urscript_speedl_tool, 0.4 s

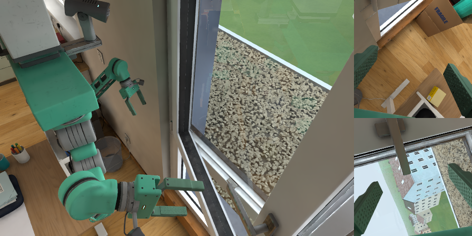R 33 572 277, 94 32 11, -31 95 -10, 104. L -202 952 992, 38 87 -32, -34 -18 -92, 104. Base. Camera 2206, 0 72 69, 100 -1 0

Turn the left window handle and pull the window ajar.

halt
